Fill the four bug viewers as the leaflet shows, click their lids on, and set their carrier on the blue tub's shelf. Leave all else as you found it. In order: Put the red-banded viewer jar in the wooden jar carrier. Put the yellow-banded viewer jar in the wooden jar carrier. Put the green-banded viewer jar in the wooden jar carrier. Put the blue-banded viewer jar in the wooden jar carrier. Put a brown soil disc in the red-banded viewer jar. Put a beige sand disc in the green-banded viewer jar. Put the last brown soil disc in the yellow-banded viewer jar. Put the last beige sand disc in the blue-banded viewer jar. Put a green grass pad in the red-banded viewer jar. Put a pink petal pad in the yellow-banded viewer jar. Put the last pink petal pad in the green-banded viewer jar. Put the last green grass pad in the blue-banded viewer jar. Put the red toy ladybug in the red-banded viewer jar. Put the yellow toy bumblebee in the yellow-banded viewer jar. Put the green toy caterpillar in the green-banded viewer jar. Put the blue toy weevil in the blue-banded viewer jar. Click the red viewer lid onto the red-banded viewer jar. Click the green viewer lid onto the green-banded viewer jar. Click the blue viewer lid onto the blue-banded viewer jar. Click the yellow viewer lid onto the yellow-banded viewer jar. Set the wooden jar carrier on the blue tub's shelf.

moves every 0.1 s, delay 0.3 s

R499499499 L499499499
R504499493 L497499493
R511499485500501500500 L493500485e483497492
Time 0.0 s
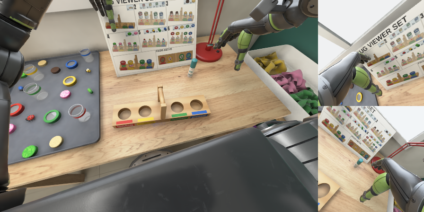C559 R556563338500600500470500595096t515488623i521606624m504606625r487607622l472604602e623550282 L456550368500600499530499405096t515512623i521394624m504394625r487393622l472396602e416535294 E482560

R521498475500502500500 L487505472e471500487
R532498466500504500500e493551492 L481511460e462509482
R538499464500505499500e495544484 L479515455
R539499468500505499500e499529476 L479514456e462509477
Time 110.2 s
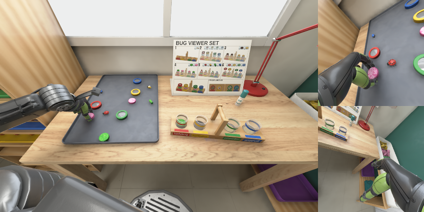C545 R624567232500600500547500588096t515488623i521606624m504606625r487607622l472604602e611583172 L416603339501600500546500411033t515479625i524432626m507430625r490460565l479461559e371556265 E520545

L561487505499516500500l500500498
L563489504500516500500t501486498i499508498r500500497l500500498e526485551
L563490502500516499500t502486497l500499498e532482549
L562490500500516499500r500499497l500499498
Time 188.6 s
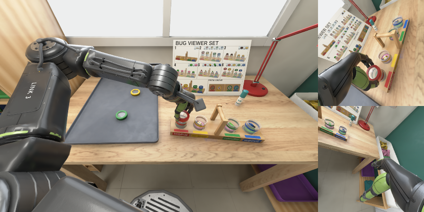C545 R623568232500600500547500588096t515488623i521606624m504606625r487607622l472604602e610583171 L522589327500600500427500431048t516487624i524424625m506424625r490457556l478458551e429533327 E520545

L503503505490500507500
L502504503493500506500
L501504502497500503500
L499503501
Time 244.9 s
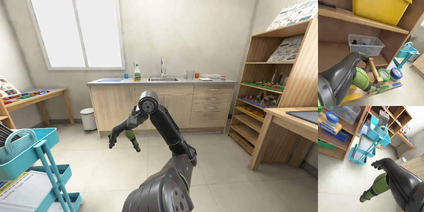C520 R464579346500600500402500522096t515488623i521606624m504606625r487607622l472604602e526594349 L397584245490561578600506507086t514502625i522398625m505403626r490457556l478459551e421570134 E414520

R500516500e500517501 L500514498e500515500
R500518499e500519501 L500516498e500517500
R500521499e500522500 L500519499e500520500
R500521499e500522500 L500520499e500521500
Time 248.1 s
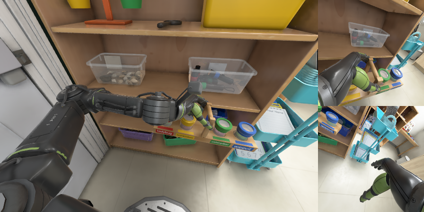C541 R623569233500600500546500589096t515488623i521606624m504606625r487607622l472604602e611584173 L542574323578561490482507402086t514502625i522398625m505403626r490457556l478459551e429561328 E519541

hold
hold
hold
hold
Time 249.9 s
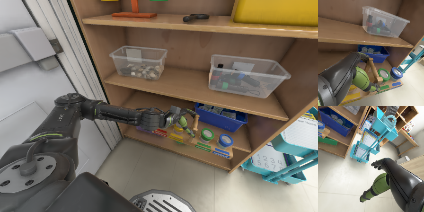C543 R623568214500600500559500581096t515488623i521606624m504606625r487607622l472604602e601584157 L537606332576561479467508406086t514502625i522397625m505403626r490457556l478459551e416574327 E528543

L470525525e484500487
L471524525e487500489
L474520523e490501491
L479515519e494501494
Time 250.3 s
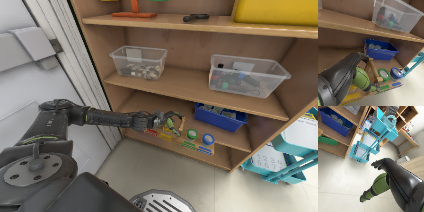C543 R623568214500600500559500581096t515488623i521606624m504606625r487607622l472604602e602584157 L524620342576561479468508406086t514502625i522397625m505403626r490457556l478459551e406575320 E528543

L485510515e497500497
L490505511
L494502505
hold
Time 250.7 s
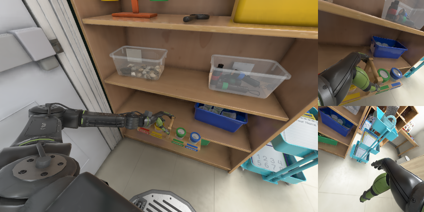C543 R623568214500600500559500581096t515488623i521606624m504606625r487607622l472604602e602584156 L514629350576561479468508406086t514502625i522397625m505403626r490457556l478459551e402576316 E528543

L500498501
hold
L499498502
L497498506
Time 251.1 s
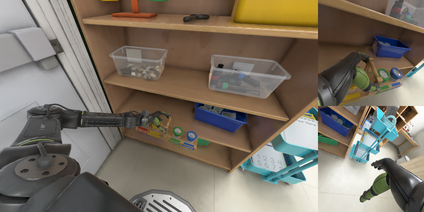C543 R623568214500600500559500581096t515488623i521606624m504606625r487607622l472604602e602584156 L511632354576561479468508406086t514502625i522397625m505403626r490457556l478459551e401577315 E528543

L493498512
L490497519
L489498524
L489498526
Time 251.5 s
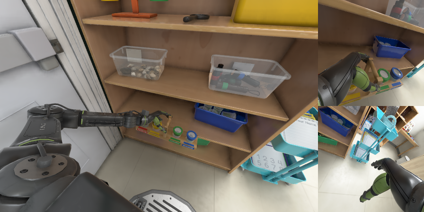C543 R623568214500600500559500581096t515488623i521606624m504606625r487607622l472604602e602584156 L510632355576561479468508405086t514502625i522397625m505403626r490457556l478459551e401576316 E528543

L490498525
L491497526
L492498526
L493499526
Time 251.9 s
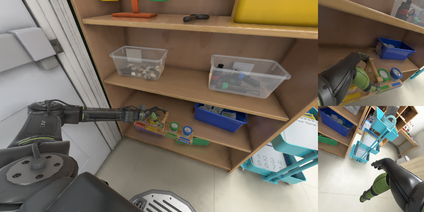C543 R623568214500600500559500581096t515488623i521606624m504606625r487607622l472604602e602584156 L506632365576561479468508406086t514502625i522397625m505403626r490457556l478459551e403573318 E528543

L494499527
L496499527
L497500527
L498500526
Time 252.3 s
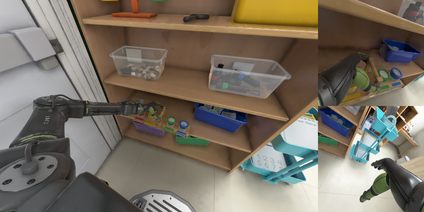C543 R623568214500600500559500581096t515488623i521606624m504606625r487607622l472604602e602584156 L503632374576561479468508406086t514502625i522397625m505403626r490457556l478459551e406571321 E528543

L499501525
L501501519
L501501512
L501499506
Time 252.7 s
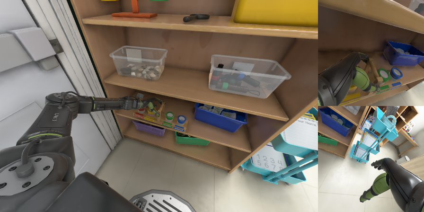C543 R623568214500600500559500581096t515488623i521606624m504606625r487607622l472604602e602584156 L501633388576561479468507406086t514502625i522397625m505403626r490457556l478459551e413571326 E528543

L500498502
hold
hold
hold
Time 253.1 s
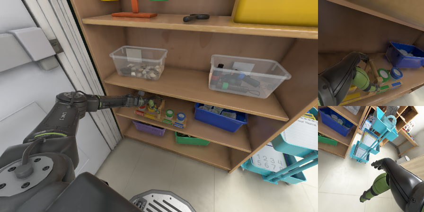C543 R623568214500600500559500581096t515488623i521606624m504606625r487607622l472604602e602584156 L502635393576561479468508406086t514501625i522397625m505403626r490457556l478459551e418572328 E528543

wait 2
L500498500
hold
L500497500
hold
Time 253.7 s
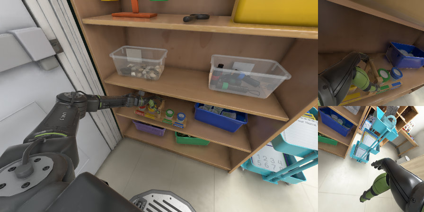C543 R623568214500600500559500581096t515488623i521606624m504606625r487607622l472604602e602584156 L502635394576561479468508405086t514501625i522397625m505403626r490457556l478459551e418572328 E528543

hold
L500499500
L500501500
L499503500
L499503500
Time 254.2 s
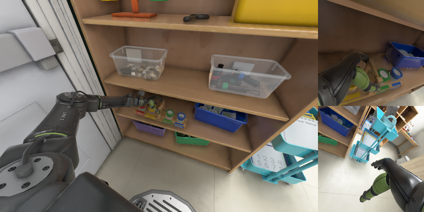C543 R623568214500600500559500581096t515488623i521606624m504606625r487607622l472604602e602584156 L502635394576561479468508405086t514501625i522397625m505403626r490457556l478459551e418572328 E528543

L500503500
L500503500
L499504500
L499504500
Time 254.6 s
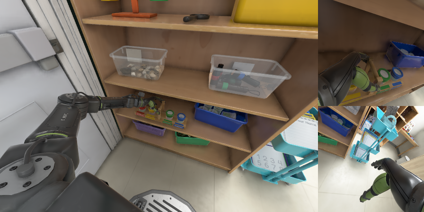C543 R623568214500600500559500581096t515488623i521606624m504606625r487607622l472604602e602584156 L502637394576561479468508405086t514501625i522397625m506403626r490457556l478459551e419574328 E528543

L500504500
L500505499
L500498500500500500500
L500498500500500501500
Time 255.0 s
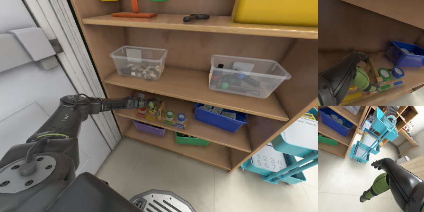C543 R623568214500600500559500581096t515488623i521606624m504606625r487607622l472604602e602584156 L502639394577561479468508405086t515501625i522397625m506403626r490457556l478459551e420575328 E528543

hold
hold
hold
hold
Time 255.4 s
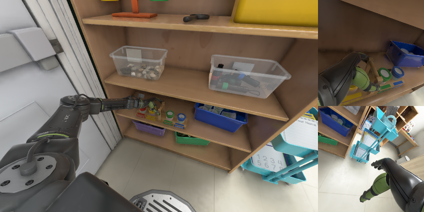C543 R623568214500600500559500581096t515488623i521606624m504606625r487607622l472604602e602584156 L502639394577561479468508406087t515501625i522397625m506403626r490457556l478459551e419576328 E528543

L501498500500500501500t503460498i501514503m499520499
L502500500t501481501i500506502m500509500
Lt500501500i500499500m500499500
Lt500502500i500498500m500497500
Lt501503500i500497499m500496500
L499500499t501507499i501499500m500493500r500502502l500502502
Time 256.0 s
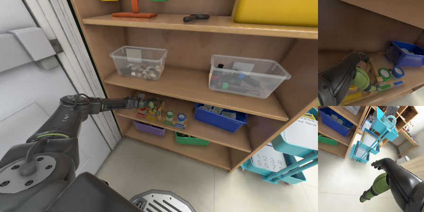C543 R623568214500600500559500581096t515488623i521606624m504606625r487607622l472604602e602584156 L502639394576561479468508406087t515502625i522397625m506403626r490457556l478459551e420575328 E528543

L491500502t501508498i502501500r500501504l500502505
L482498505t500505499i503503501m500496499r500503505l500501504
L474496503i502503501r500501506
L471495496l501500504
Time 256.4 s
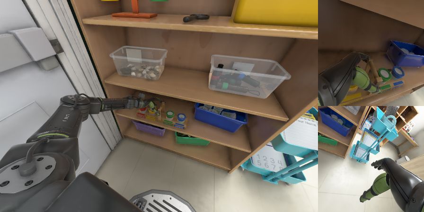C543 R623568214500600500559500581096t515488623i521606624m504606625r487607622l472604602e602584156 L502639394576561480468508406096t515507624i522391623m506398626r490458557l478459551e420575328 E528543

L477495481i500497499r500499503l501501504
L487495466r500500502
L497495457r500500502
L504495454l500500501
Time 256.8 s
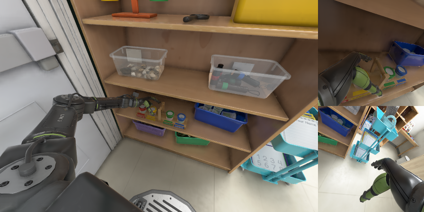C543 R623568214500600500559500581096t515488623i521606624m504606625r487607622l472604602e602584156 L492637394576562480468508406096t515513623i524398625m506394625r490460563l478460556e414573326 E528543

L508495453
L509494453
L512494453
L512495458
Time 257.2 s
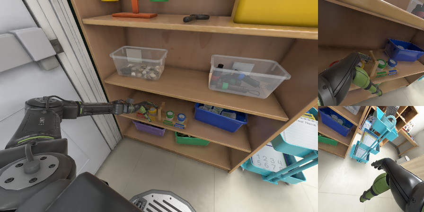C543 R623568214500600500559500581096t515488623i521606624m504606625r487607622l472604602e602584157 L489635377576562480468508405096t515512623i524396625m506394625r490460566l479461559e401570317 E528543

L508496469
L506498478
L503499489
hold
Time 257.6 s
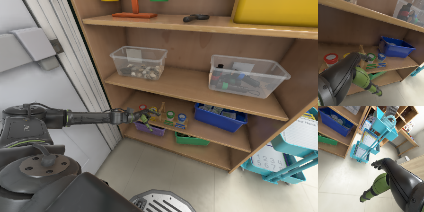C542 R623568214500600500559500581096t515488623i521606624m504606625r487607622l472604602e602584157 L493632357576562480469508405096t515512623i524395625m506394625r490460566l479461560e393571309 E528543

hold
hold
hold
hold
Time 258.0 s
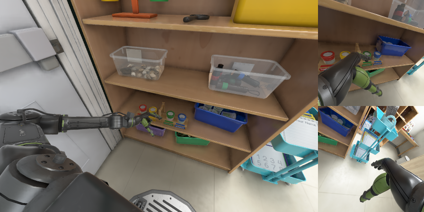C542 R623568214500600500559500581096t515488623i521606624m504606625r487607622l472604602e602584157 L495631351576562480468508406096t515512623i524396625m506394625r490460566l479461560e391573305 E528543

L500501501
hold
hold
hold
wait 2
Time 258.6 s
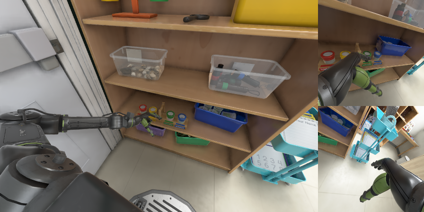C542 R623568214500600500559500581096t515488623i521606624m504606625r487607622l472604602e602584157 L495632351576562479468508406096t515512623i524396625m506394625r490460566l479461560e391573306 E528543

hold
hold
hold
hold
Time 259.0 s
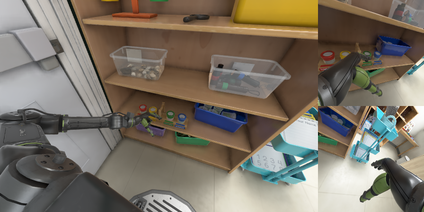C542 R623568214500600500559500581096t515488623i521606624m504606625r487607622l472604602e602584157 L495632351576562479468508406096t515512623i524396625m506394625r490460566l479461560e391573306 E528543

hold
hold
hold
hold
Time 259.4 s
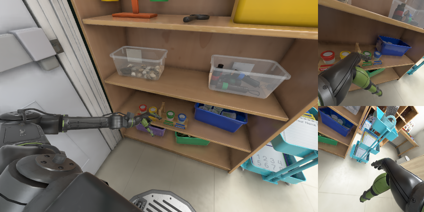C542 R623568214500600500559500581096t515488623i521606624m504606625r487607622l472604602e602584157 L495632351576562479468508406096t515512623i524396625m506394625r490460566l479461560e391573306 E528543

done
